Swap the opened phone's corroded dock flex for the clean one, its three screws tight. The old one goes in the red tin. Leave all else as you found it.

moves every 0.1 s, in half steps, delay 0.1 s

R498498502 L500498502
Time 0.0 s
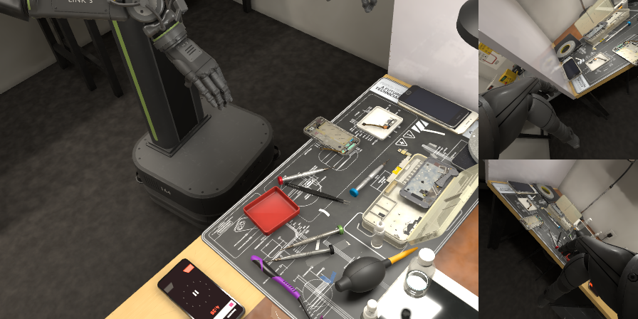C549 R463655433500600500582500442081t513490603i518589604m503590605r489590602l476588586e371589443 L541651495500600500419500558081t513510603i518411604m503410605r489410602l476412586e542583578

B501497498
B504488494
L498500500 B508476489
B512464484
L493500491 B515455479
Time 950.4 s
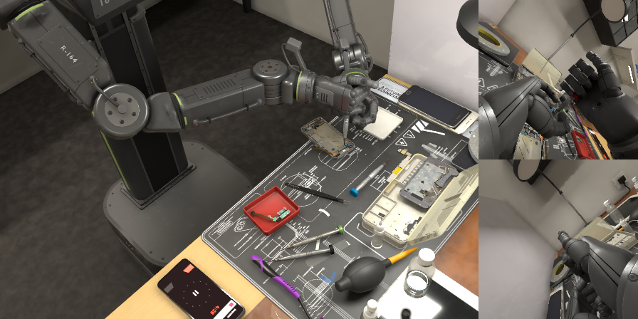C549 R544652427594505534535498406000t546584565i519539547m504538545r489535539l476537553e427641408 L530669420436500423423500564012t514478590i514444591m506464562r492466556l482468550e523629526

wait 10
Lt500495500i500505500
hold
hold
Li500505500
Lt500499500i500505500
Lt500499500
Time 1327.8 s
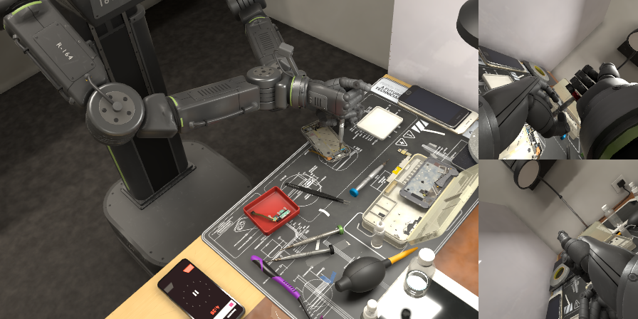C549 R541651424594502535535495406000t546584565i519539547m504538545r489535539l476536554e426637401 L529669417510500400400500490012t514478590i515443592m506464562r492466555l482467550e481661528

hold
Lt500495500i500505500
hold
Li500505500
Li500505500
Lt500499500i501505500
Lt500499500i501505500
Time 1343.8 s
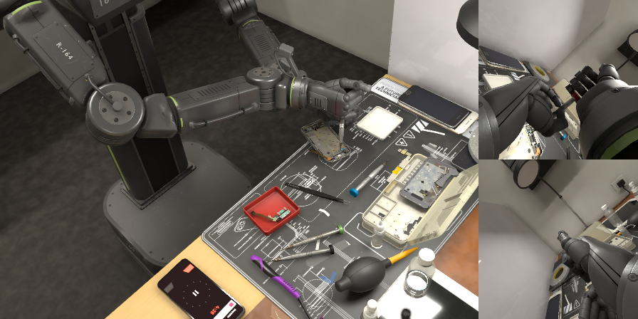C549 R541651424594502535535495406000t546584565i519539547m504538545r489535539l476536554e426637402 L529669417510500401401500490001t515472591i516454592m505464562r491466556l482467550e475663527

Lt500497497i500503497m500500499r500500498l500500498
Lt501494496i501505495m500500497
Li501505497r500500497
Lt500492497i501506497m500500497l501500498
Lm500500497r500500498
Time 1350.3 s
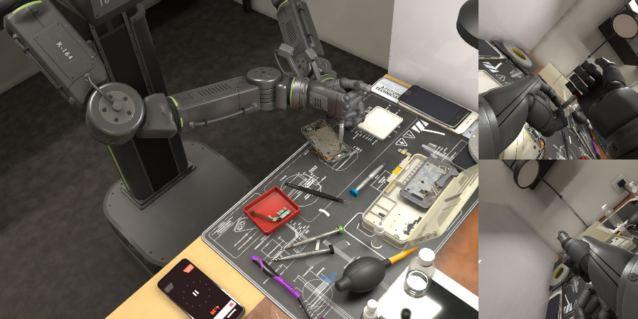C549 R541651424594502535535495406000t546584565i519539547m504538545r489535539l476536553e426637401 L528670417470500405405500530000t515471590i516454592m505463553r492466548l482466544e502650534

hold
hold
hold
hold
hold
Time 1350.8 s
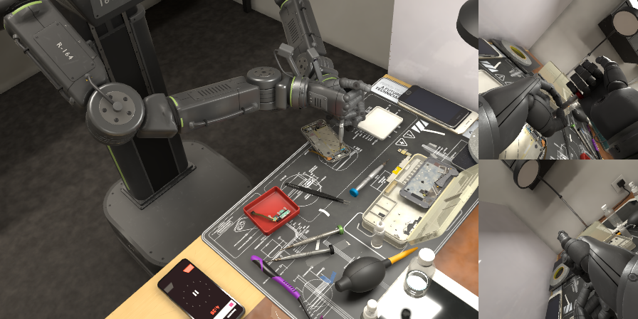C549 R541651424594502535535495406000t546584565i519539547m504538545r489535539l476536553e426637402 L528671417469500405405500531000t514471590i519455592m505463553r492465547l482465543e503649534

hold
hold
hold
hold
L496498498498508498500
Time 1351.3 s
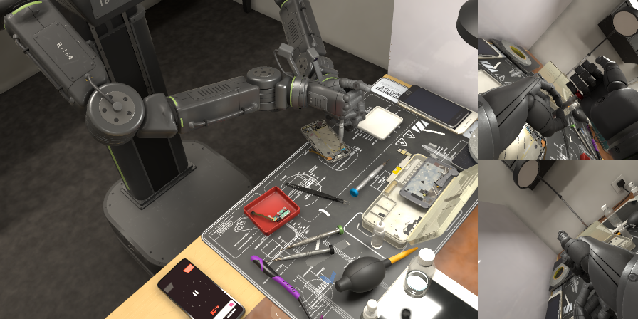C549 R541651424594502534535495406000t546584565i519539547m504538545r489535539l476536553e426637402 L528671417469500405405500531000t514471590i519455592m505463553r492465547l482465543e503649534

L498498498498516498500
L498498496500522498500
L498500498500522500500t502493497i499507496r499499500
L498500500
L498500500502508500500
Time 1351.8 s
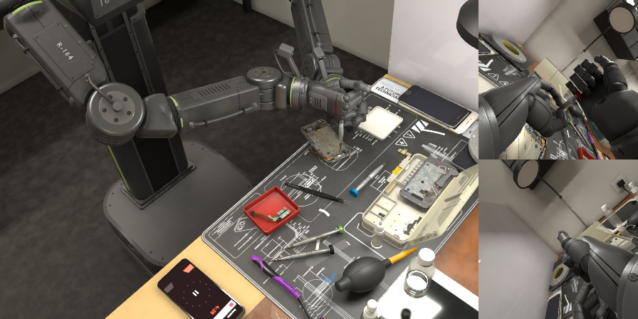C549 R541651424594502534535495406000t546584565i519539547m504538545r489535539l476536553e426637401 L528671417459499409409500541000t514471590i519455592m505463553r492465547l482465543e511643532

hold
hold
hold
hold
hold
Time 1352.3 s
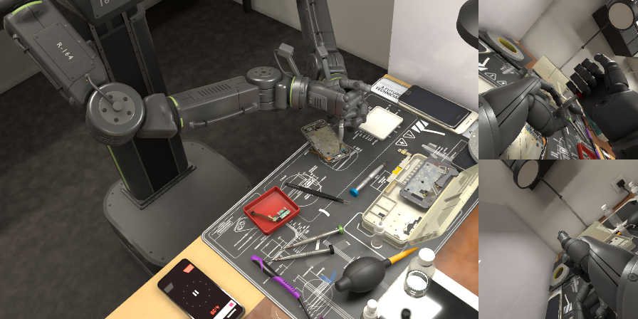C549 R541651424594502534535495406000t546584565i519539547m504538545r489535539l476536553e426637402 L528671417456500410410500544000t515471590i519455592m505463553r491464547l482465543e513641532

hold
hold
hold
hold
hold
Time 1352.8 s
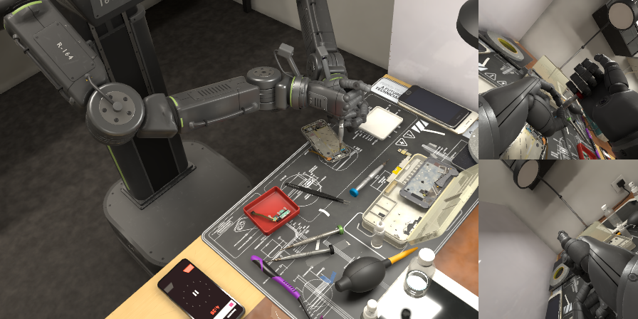C549 R541651424594502534535495406000t546584565i519539547m504538545r489535539l476536553e426637402 L528671417456500410410500544000t515471591i518455592m505463553r491464547l482465543e513641532

hold
hold
hold
L498498498498508500500
L498498498498516500500
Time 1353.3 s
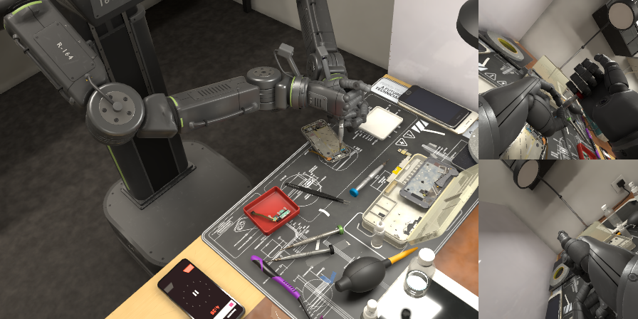C549 R541651424594502534535495406000t546584565i519539547m504538545r489535539l476536553e426637402 L528671417456500410410500544000t515471591i518455592m505463553r491464547l482465543e513641532

L498498498500522498500
L498498498500522498500t503493497i499508495
L498498500
L498498500500508500500
hold
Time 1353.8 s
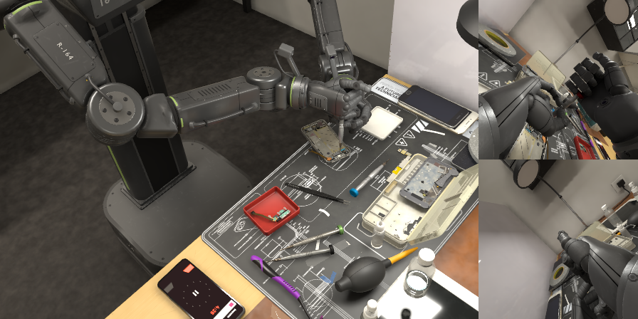C549 R541651424594502534535495406000t546584565i519539547m504538545r489535539l476536553e426637401 L528671417445500416416500555000t516471591i519455592m505463553r491464547l482465543e519635528

hold
hold
hold
hold
hold
hold
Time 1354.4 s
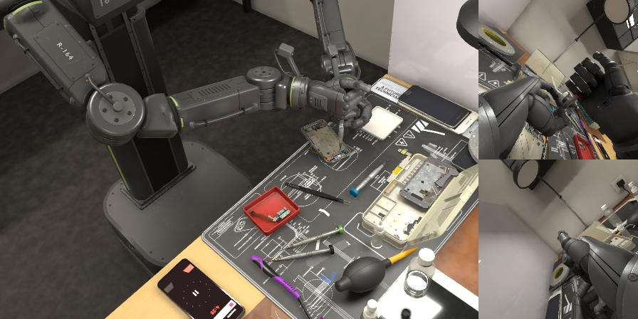C549 R541651424594502534534495406000t546584565i519539547m504538545r489535539l476536553e426637402 L528671417444500417417500556000t517471591i519455592m505463553r491464547l482465543e520635528

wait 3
L498498498500508500500
L498498498500516500500
L498498498500522498500
L498498498500522498500
hold
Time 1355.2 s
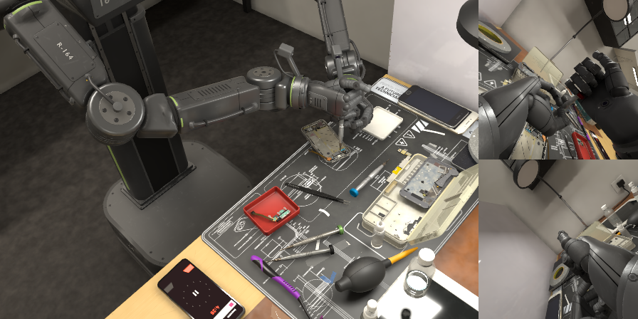C549 R541651424594502534534495406000t546584565i519539547m504538545r489535539l476536553e426637402 L528671417438499421421500562000t517471591i519455592m505463553r491464547l482465543e522632525

L498498500502508500500
hold
hold
hold
hold
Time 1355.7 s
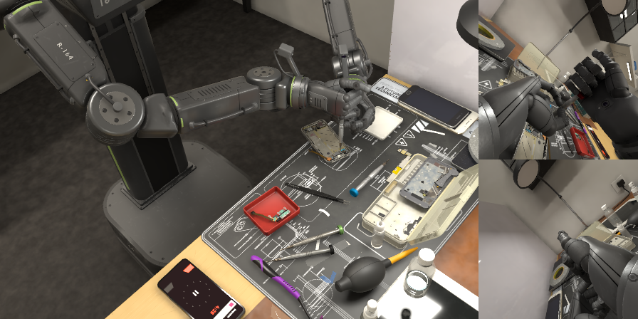C549 R541651424594502534534495406000t546584565i519539547m504538545r489535539l476536553e426637402 L528671417433500426426500567000t517471591i519455592m505463553r491464547l482465543e523630523

hold
hold
hold
hold
hold
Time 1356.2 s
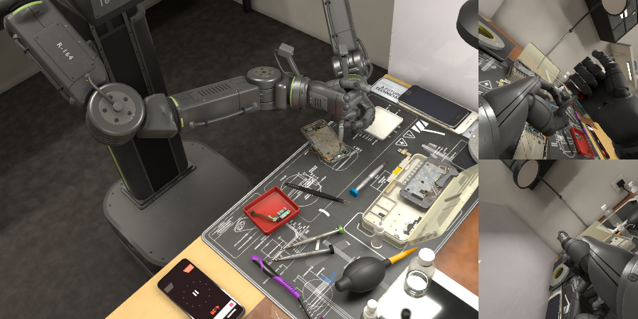C549 R541651424594502534534495406000t546584565i519539547m504538545r489535539l476536553e426637402 L528671417433500426426500567000t517471591i519455592m505463553r491464547l482465543e523630523

L496494500
R498496500 L496492500
R498492500 L496488500
R498488500 L498486500
L498488500
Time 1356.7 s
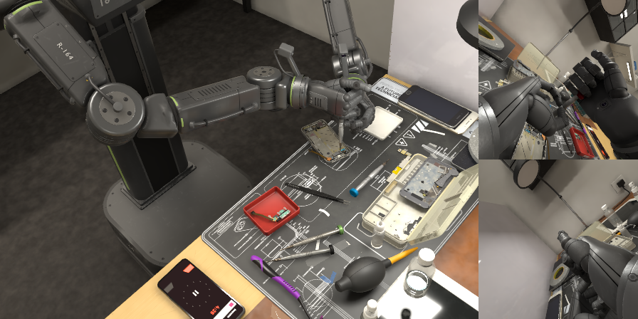C549 R541651424594502534534495406000t546584565i519539547m504538545r489535539l476536553e426637402 L527670417433500426426499567000t516471591i519455592m505463553r491464547l482465543e524630523

hold
hold
hold
R496498500 Lt501495498i498506496
Lt500498499i499502499
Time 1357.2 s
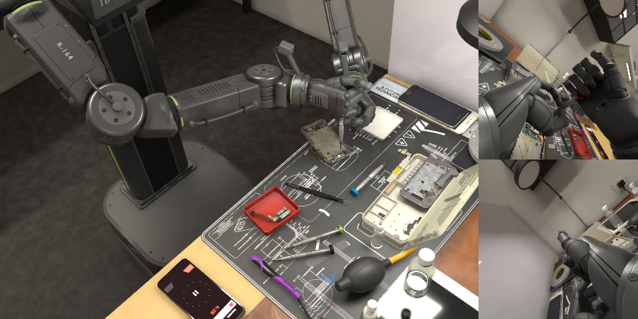C549 R541650424594502534534495406000t546584565i519539547m504538545r489535539l476536553e426636401 L528669417433500426426500567000t516471591i519455592m505463553r491464547l482465543e524629524

Lt500501500i500499500
Rl500500498 Li502498500
Lt500502500i501497500
Lt499506500i500492500m500501503r500500501l500501501
Lt498508501i498489500m500500505r500500503l500502504
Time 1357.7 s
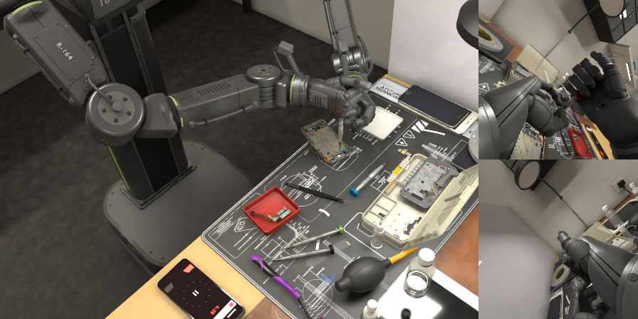C549 R541650424594501535535495406000t546584565i519539547m504538545r489535539l476535552e426636401 L528669417433500426426500567001t516472591i518454592m505463553r491464547l482465543e524629524

Lt498505500m500500506r500501503l500501503
Li498495500m500500505r500502505l501502504
Li498499500m500500504r500501503l501501504
Lm500500503r500500503
Lr500500502
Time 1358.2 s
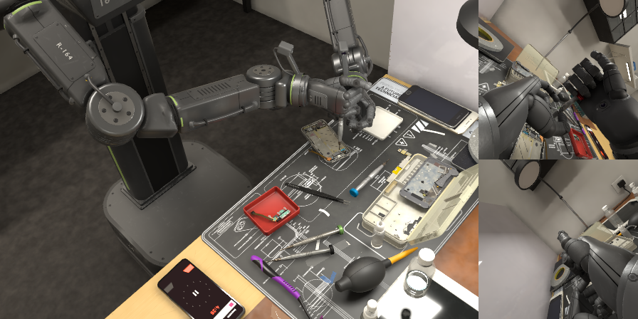C549 R541650424594501535535495406000t546584565i519539547m504538545r489535539l476535552e426636401 L528669417433500426426500567013t514478591i516443592m505463560r491466552l482467547e524629524

Li499500500
Lr500500501l500500501
L498498502500498500500r500500501
L501498512498488500500
L508498521498476500500
L515498524500468500500r500501501
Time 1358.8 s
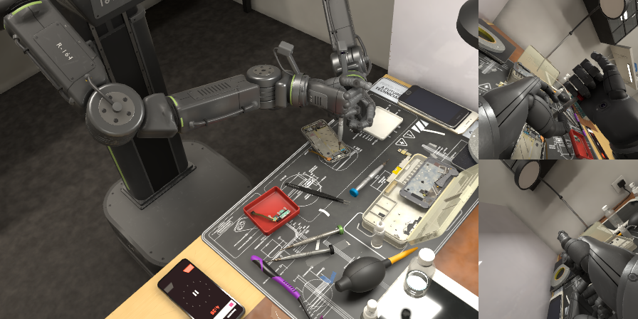C549 R541650424594501535535495406000t546584565i519539547m504538545r489535539l476535552e426636401 L528669418436500423423500564012t514478591i514443592m505463562r491465555l482468550e524630525

L522498520500466500500
L535498508500464498500
L544498495500464498500
L545500485500462500500
L540500477500462500500
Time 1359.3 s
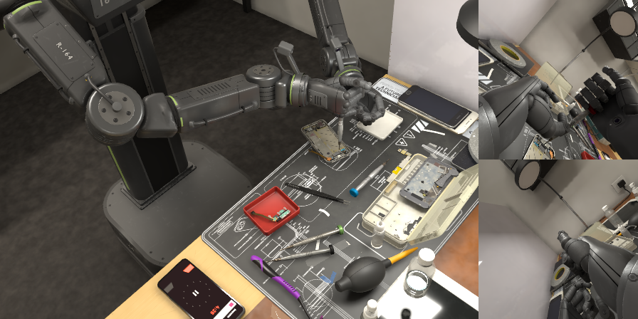C549 R541650424594501535535495406000t546584565i519539547m504538545r489535539l476535552e426636401 L536669419457500410410501543012t514478591i514443592m505463562r491466556l482468550e518636532

L525498469500462500500
L510500463500464500500e421576465
L495502454500474502500e432564453
L488506451e456542449
L488504461e477522460
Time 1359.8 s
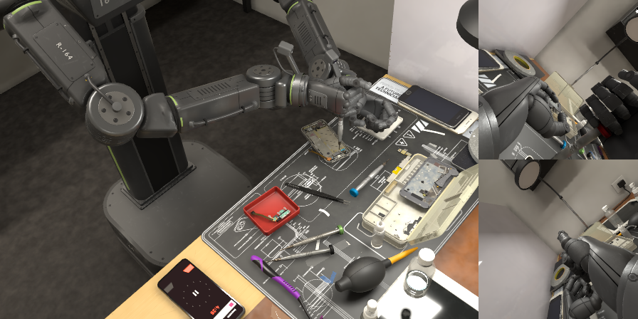C549 R541650424594501535535495406000t546584565i519539547m504538545r489535539l476535552e426636401 L541669412479500402402500521012t514478591i514443592m505463562r491466556l482468550e505649528

Le491510477
hold
hold
hold
hold
hold
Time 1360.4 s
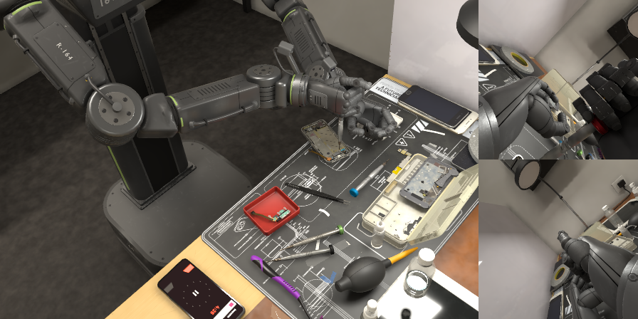C549 R541650424594501535535495406000t546584565i519539547m504538545r489535539l476535552e426637401 L540670408481500402402500519012t514478591i514443592m505463562r491466556l482468550e502652523

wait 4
R489498493504500500500 L487498491
R480500486508500499500 L476498487
R478500482508500499500 L474498485
R480500484508500499500 L479498490
L485498496
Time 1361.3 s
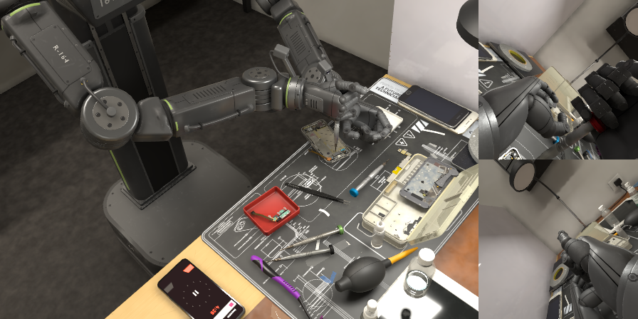C549 R538650422594500535534498406000t546584565i519539547m504538545r489535539l476535552e424637400 L537670406481500402402500519012t514478591i514443592m505463562r491466556l482468550e499654522

R494500497
hold
hold
hold
L498498500
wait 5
R496500500500500498500
hold
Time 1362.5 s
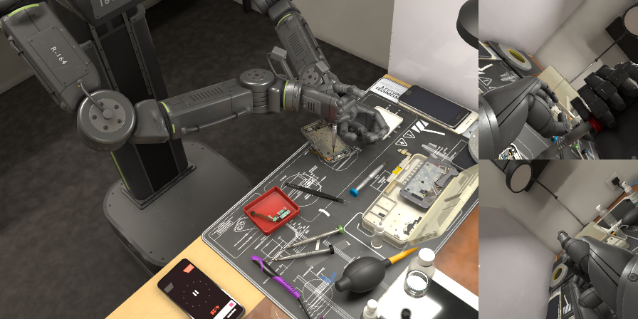C549 R538650421594499534534500406000t546584565i519539547m504538545r489535539l476535552e423637399 L536670406481500402402500519012t514478591i514443592m505463562r491466556l482468550e498655521

R496502500
R498502500
hold
hold
hold
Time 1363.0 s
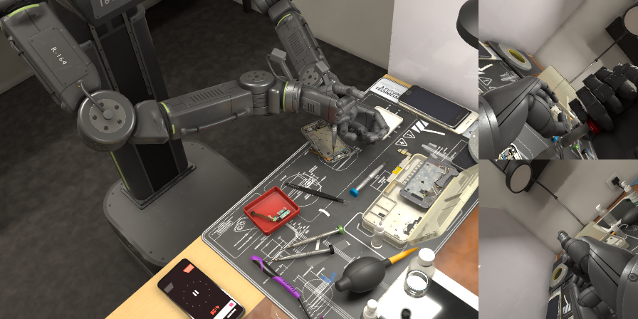C549 R537651421594499535535500406000t546584565i519539547m504538545r489535539l476535552e423638399 L536670406481500402402500519012t514478591i514443592m505463562r491466556l482468550e498655521

hold
hold
hold
hold
hold
hold
R496498500
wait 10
R496500500
R496502500
hold
R498498500
hold
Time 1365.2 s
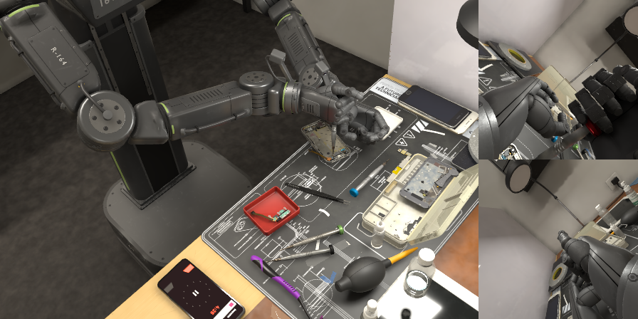C549 R537651421594499534534500406000t546584565i519539547m504538545r489535539l476535552e422638399 L536670406481500402402500519012t514478591i514443592m505463562r491466556l482468550e498655521

hold
R498498500
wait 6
L502496520
L507496541
L505496560500492500500
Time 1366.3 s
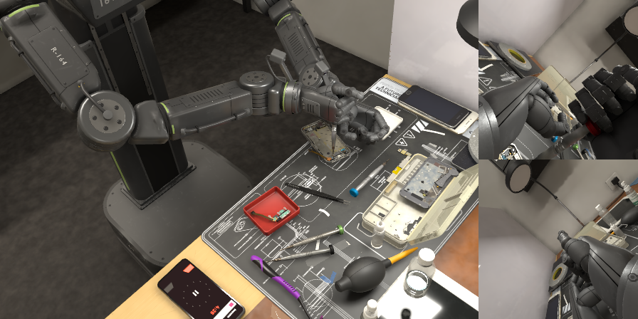C549 R537651421594499534534500406000t546584565i519539547m504538545r489535539l476535552e422638399 L536670406481500402402500519012t514478591i514443592m505463562r491466556l482468550e498655522

L497496565498486500500
L477496559498480498500
L457496545500478498500
L441498527500476498500
L433498512500476500500
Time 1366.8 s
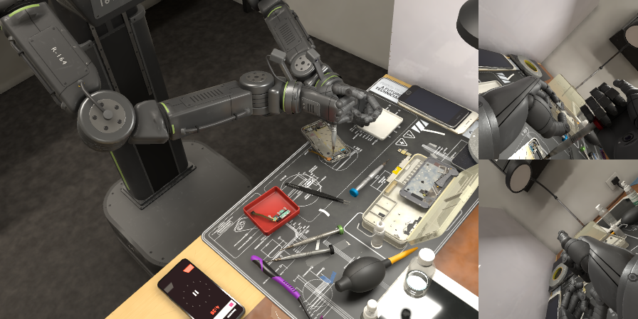C549 R537651421594499535535500406000t546584565i519539547m504538545r489535539l476535552e422638399 L534669419491500400400500509012t514478591i514443592m505463562r491466556l482468550e489657532

L441498495500476500500
L456498483500478500500
L475498475498482500500
R498500500 L489498473498488500500
L497498478
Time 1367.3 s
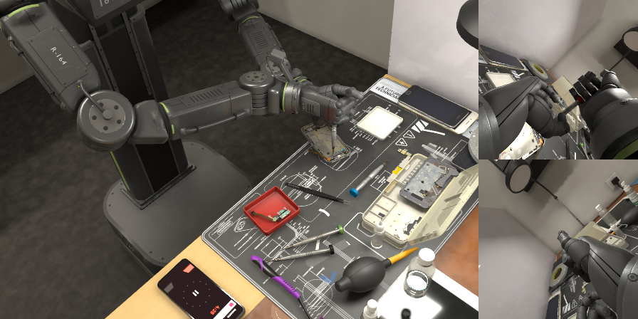C549 R537651421594499534534500406000t546584565i519539547m504538545r489535539l476535552e422638399 L524669417508500400400500492012t514478591i514443592m505463562r491466556l482468550e475663528

L501498488
L502498496500498500500
hold
hold
hold
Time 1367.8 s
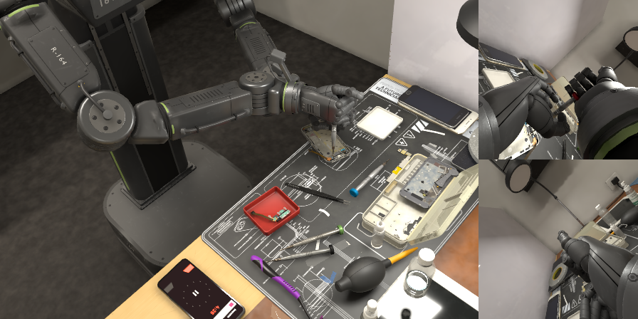C549 R537651421594499535535500406000t546584565i519539547m504538545r489535539l476535552e422638399 L525669415510500401401500490012t514478591i514443592m505463562r491466556l482468550e474663526

Lt501495500i501505500
hold
Li500505500
Li500505500
Lt500499500i501505500
Lt500499500i501505500
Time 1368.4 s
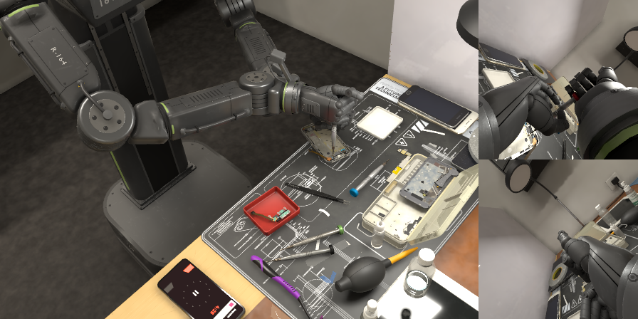C549 R537651421594499534534500406000t546584565i519539547m504538545r489535539l476535552e422638399 L525669415511500401401500489005t515474591i515449592m505463562r491466556l482468550e474663526

Lt500498500i501506500
Lt499496499i500505499
Lt500500499i500501499
Lt500498498i500502498r500500499
Lt501496497i501504497m500500497r500500497l501500498
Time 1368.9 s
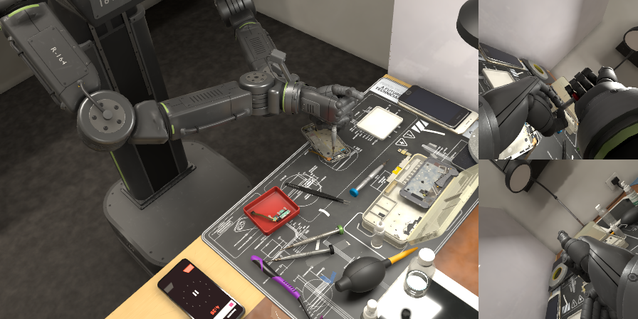C549 R537651421594499535535500406000t546584565i519539547m504538545r489535539l476535552e422638399 L525669415511500401401500489000t515472591i516455592m505463562r491466556l482468550e474663526

hold
Lt500493497i501506497
Lt500492497m500500497r500500498l501500498
L498500500r500500498
Lm500500497r500500498l501500498
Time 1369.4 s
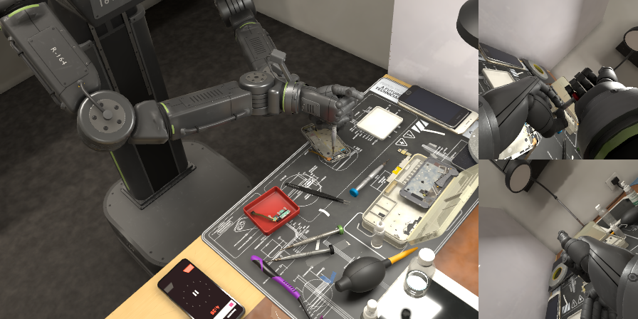C549 R537651421594499535535500406000t546584565i519539547m504538545r489535539l476535552e422638399 L525669415511500401401500489000t515472590i516455591m505463559r491466553l482468548e474663526

Lm500500497r500500498l500500498
hold
Lm500500498r500500498l500500498
L500502500
Lm500499498r500499498l500499499
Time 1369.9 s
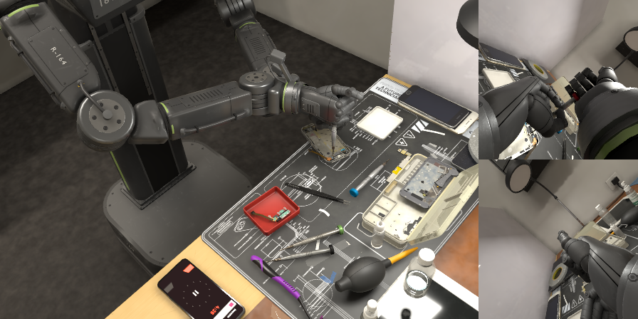C549 R537651421594499535535500406000t546584565i519539547m504538545r489535539l476535552e422638399 L525669415511500401401500489000t515472591i516455591m505463555r492467550l482467545e474663526

hold
hold
hold
Lr500499499l500499499
L498500500
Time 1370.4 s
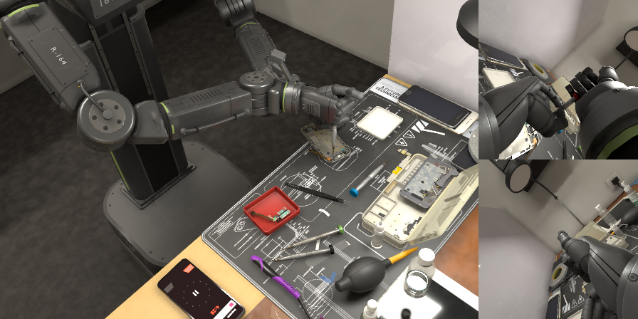C549 R537651421594499535535500406000t546584565i519539547m504538545r489535539l476535552e422638399 L525670415511500401401500489001t515472591i516456591m505462553r492466548l482467544e474663526

hold
hold
hold
hold
hold
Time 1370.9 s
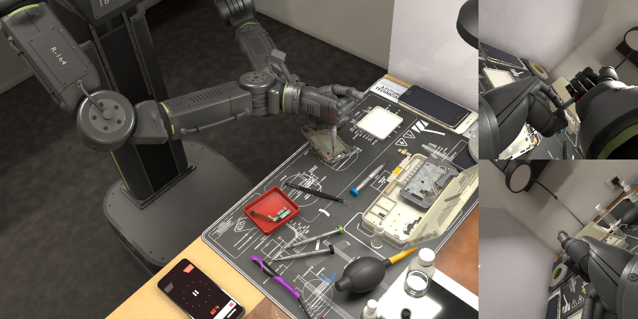C549 R537651421594499535535500406000t546584565i519539547m504538545r489535539l476535552e422638399 L525670415511500401401500489000t515472591i516456591m505462553r492465548l482466543e474663526

hold
hold
hold
hold
hold
